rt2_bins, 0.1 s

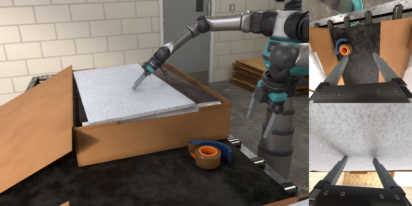R 593 -425 223, 65 -21 -73, 34 94 3, 80. L 370 322 282, 0 -30 -95, 0 95 -30, 80. Camera 866 943 647, -25 -90 -36, -96 28 -4

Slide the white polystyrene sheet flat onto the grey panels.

0 112 123 128 128 128 128 0 128 128 128 128 128 128 0
